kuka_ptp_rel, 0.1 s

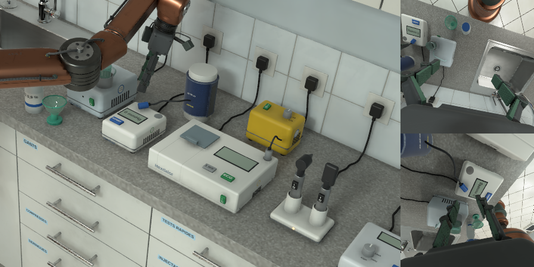R joints 75 61 -47 60 95 -110 -109, 657 -456 174, -13 22 -97, -81 -58 -2, 50. L joints 127 4 -89 22 124 -107 46, 640 -108 381, 0 0 -100, 0 100 0, 138. Torso joints 424. Camera -728 -1484 1160, 72 42 -56, 57 -82 12

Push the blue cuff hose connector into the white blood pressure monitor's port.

R: PTP_REL {A1 1.07, A2 -1.60, A3 -1.95, A4 -2.76, A5 -0.61, A6 -0.08, A7 -4.94}
L: PTP_REL {A1 -0.01, A2 0.66, A3 -0.32, A4 1.36, A5 0.47, A6 0.47, A7 0.55}
